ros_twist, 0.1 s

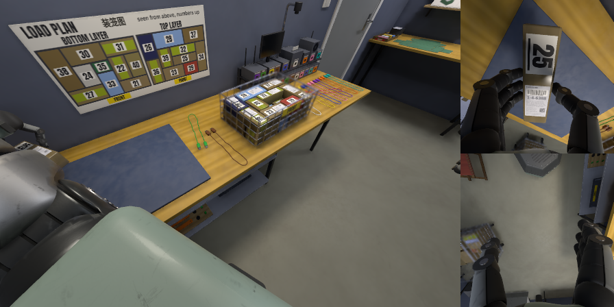R 439 -304 395, 0 0 -100, 48 88 0, 126, tips 0 -75 145, 23 74 147, 0 74 147, -23 74 147. L 128 803 204, 1 0 -100, 99 15 1, 44, tips 0 32 145, 23 -30 147, 0 -30 147, -23 -30 146. Base. Head 29 49. Camera 121 39 615, 58 32 -75, 48 -88 0

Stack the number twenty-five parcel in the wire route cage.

right_twist: {linear: {x: 0.000, y: 0.000, z: 0.000}, angular: {x: 0.00, y: 0.00, z: 0.00}}
right_gripper: {position: 0.126}
right_thumb: {thumb_x: 0.000, thumb_y: 0.000, thumb_z: 0.000}
right_index: {index_x: 0.000, index_y: 0.000, index_z: 0.000}
right_middle: {middle_x: 0.000, middle_y: 0.000, middle_z: 0.000}
right_ring: {ring_x: 0.000, ring_y: 0.000, ring_z: 0.000}
left_twist: {linear: {x: 0.191, y: -0.096, z: 0.082}, angular: {x: -0.03, y: -0.02, z: 0.98}}
left_gripper: {position: 0.029}
left_thumb: {thumb_x: 0.000, thumb_y: 0.000, thumb_z: 0.000}
left_index: {index_x: 0.000, index_y: 0.000, index_z: 0.000}
left_middle: {middle_x: 0.000, middle_y: 0.000, middle_z: 0.000}
left_ring: {ring_x: 0.000, ring_y: 0.000, ring_z: 0.000}
cmd_vel: {linear: {x: 0.000, y: 0.000}, angular: {z: 0.00}}
head: {pan: 0.00, tilt: 0.00}
